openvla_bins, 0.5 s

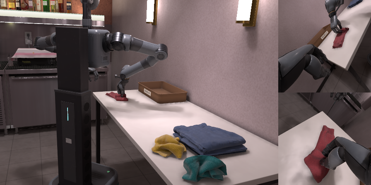R -144 23 2013, 5 100 4, -42 -2 91, 8, tips 17 33 124, 24 58 125, 6 58 125, -13 51 121. L -412 -115 2228, 16 96 22, -98 13 16, 28, tips 17 -25 124, 26 -69 125, 6 -69 124, -15 -69 121. Base. Camera 1367, 4 -97 -25

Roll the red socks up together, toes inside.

133 133 111 132 135 131 15 128 128 128 128 128 128 128 128 128 128 128 128 128 128 128 128 128 128 74 128 128 128 128 128 128 128 128 128 128 128 128 128 128 128
